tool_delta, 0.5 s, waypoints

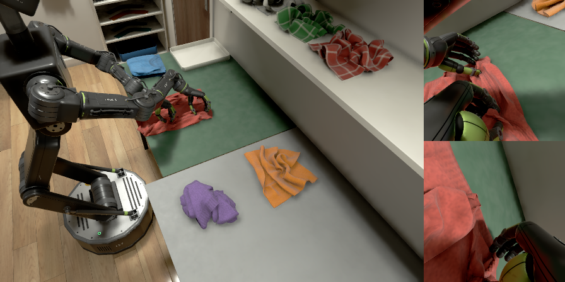R -55 977 1039, 23 85 -48, 92 -2 39, 40, tips 15 19 124, 21 75 125, 4 74 125, -13 75 122, -28 77 109. L -219 973 966, 10 97 -23, -93 1 -36, 14, tips 17 -41 120, 21 -69 124, 4 -70 124, -13 -72 121, -27 -74 109. Base. Camera 1803, 0 76 65, 100 0 0

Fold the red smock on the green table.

R502500502500500500501t500500500i500500500m500500500r500500500l500500500 L500501504500500500504t499506504i500501501m500503501r500505500l500506500 B500500500
